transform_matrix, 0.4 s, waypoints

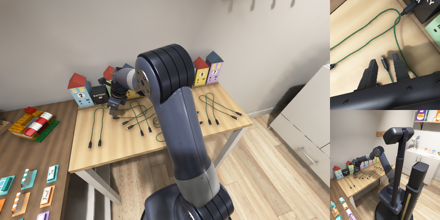R 561 244 62, 15 40 -90, 93 -36 0, 32. Base. Head -16 48. Camera 17 131 600, 64 -19 -74, -28 -96 0
matrix: 0.325 0.933 0.153 0.561 0.842 -0.359 0.402 0.244 0.430 -0.001 -0.903 0.062; gripper: 0.032
base: 0.000 0.000 0.000
head: -0.286 0.833

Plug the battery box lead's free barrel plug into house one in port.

matrix: 0.220 0.970 0.103 0.553 0.875 -0.243 0.419 0.238 0.431 -0.002 -0.902 0.040
